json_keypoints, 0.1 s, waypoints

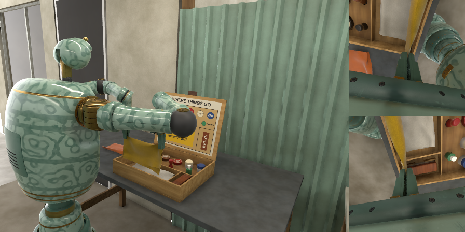R 354 -285 214, 0 1 -100, 100 9 0, 3. L 330 -56 212, 1 0 -100, -100 -9 -1, 3. Base. Camera -371 -969 599, 74 63 -23, 65 -76 4
{"right": {"points": [354.1, -285.8, 333.7, 343.2, -286.1, 213.7, 365.6, -284.1, 213.7]}, "left": {"points": [328.3, -55.9, 331.8, 318.2, -56.7, 211.7, 341.1, -54.5, 212.0]}, "base": [0.0, 0.0, 0.000]}

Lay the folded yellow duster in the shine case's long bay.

{"right": {"points": [351.3, -284.3, 317.0, 341.6, -285.6, 196.9, 361.9, -284.0, 197.0]}, "left": {"points": [325.4, -55.5, 315.3, 312.0, -56.4, 195.3, 337.7, -54.0, 195.2]}, "base": [0.2, -0.3, 0.000]}
